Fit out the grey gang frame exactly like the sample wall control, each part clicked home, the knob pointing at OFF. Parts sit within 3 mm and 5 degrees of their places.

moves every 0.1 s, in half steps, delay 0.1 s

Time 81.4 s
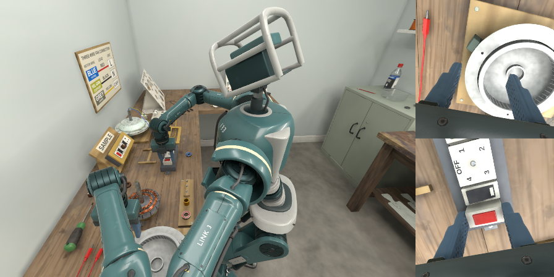C533 R450658437505600508600494508044e490589493 L442637327501600499600499505059e485586267

R500506500488500507500
R500508500489500506500e514500517
R500514500
R500520500
R500528500
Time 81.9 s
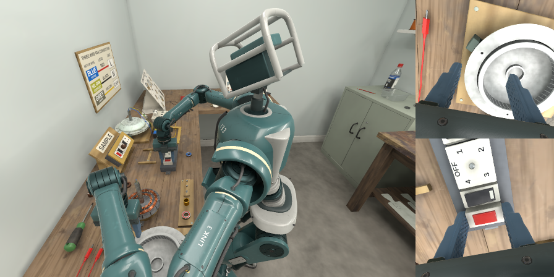C533 R450660437500600500600500508044e493590497 L442637327501600499600499505059e485587267

R500530500
R500528500
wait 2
R500510500
R500498500
R500496500
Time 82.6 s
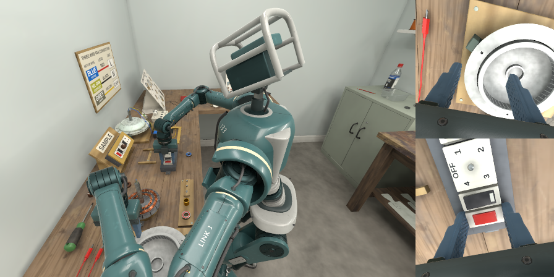C533 R450662437500600500600500508044e494591497 L442637327501600499600499505059e485587267

hold
hold
hold
R500496500500500500515
hold
